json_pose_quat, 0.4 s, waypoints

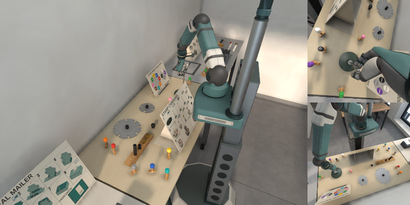R 314 -463 218, -34 -50 -80, 45 66 -60, 21, tips 15 29 125, 24 65 126, 6 65 125. Base. Camera 59 1140 1139, 24 -76 -61, -95 -31 1
{"arm": {"position": [0.314, -0.463, 0.218], "rotation": [0.092, -0.277, -0.907, 0.304], "gripper": 0.021, "thumb": [0.015, 0.029, 0.125], "index": [0.024, 0.065, 0.126], "middle": [0.006, 0.065, 0.125]}, "base": [0.000, 0.000, 0.000]}

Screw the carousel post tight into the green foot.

{"arm": {"rotation": [-0.035, 0.105, -0.943, 0.313], "gripper": 0.009, "thumb": [0.015, 0.032, 0.124], "index": [0.024, 0.053, 0.126], "middle": [0.006, 0.061, 0.126]}}
